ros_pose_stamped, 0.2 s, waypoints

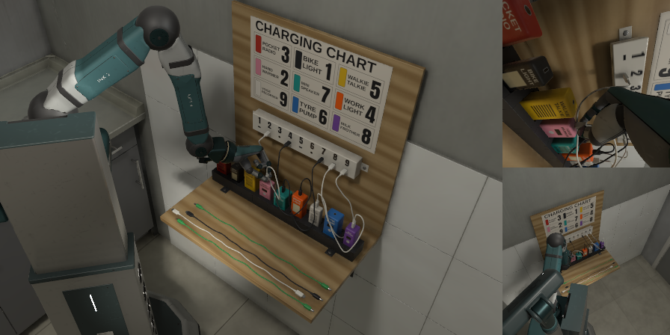R 53 -533 969, -41 -48 -78, 55 -81 21, 0, tips 11 38 123, 16 58 126, 7 45 62. Base. Camera -1005 -290 1989, 73 -14 -67, -19 -98 0
pose: {position: {x: 0.0528, y: -0.5327, z: 0.9688}, orientation: {x: 0.910, y: 0.245, z: -0.274, w: 0.191}}
gripper: {position: 0.0000}
thumb: {thumb_x: 0.0111, thumb_y: 0.0385, thumb_z: 0.1231}
index: {index_x: 0.0157, index_y: 0.0581, index_z: 0.1262}
middle: {middle_x: 0.0067, middle_y: 0.0451, middle_z: 0.0622}
base: {forward: 0.0000, left: 0.0000, turn_left: 0.000}

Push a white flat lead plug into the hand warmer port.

pose: {position: {x: 0.0530, y: -0.5317, z: 0.9667}, orientation: {x: 0.911, y: 0.247, z: -0.273, w: 0.187}}
thumb: {thumb_x: 0.0225, thumb_y: 0.0716, thumb_z: 0.1060}
index: {index_x: 0.0241, index_y: 0.0197, index_z: 0.1038}
middle: {middle_x: 0.0067, middle_y: 0.0452, middle_z: 0.0622}
base: {forward: -0.0002, left: 0.0000, turn_left: 0.000}
